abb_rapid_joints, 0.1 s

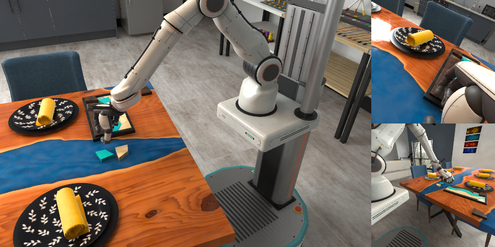R joints 13 35 105 -77 45 127, 657 -257 40, 26 -2 -97, -6 -100 1, 29, tips 23 31 155, 23 101 157, 8 62 105, -14 57 94, -30 55 84. Torso joints 504. Base. Camera 897 762 798, -44 -69 -57, -84 54 0
MoveAbsJ [12.7,35.3,104.7,-76.7,44.9,126.8], vmax, fine, tool0;
g_MoveTo 29.2;
Set_thumb [23.2,31.1,154.9];
Set_index [23.1,101.3,156.8];
Set_middle [8.3,61.8,105.3];
Set_ring [-13.7,57.0,93.9];
Set_little [-30.5,55.2,84.3];
Set_torso [504.5];
Set_base [0.0,0.0,0.0];

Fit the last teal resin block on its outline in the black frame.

MoveAbsJ [7.3,36.0,104.1,-75.0,48.2,128.1], vmax, fine, tool0;
g_MoveTo 29.7;
Set_thumb [23.1,31.7,154.9];
Set_index [23.1,100.6,156.7];
Set_middle [8.4,61.8,105.5];
Set_ring [-13.8,57.0,93.7];
Set_little [-30.2,55.2,84.3];
Set_base [0.0,0.1,0.0];
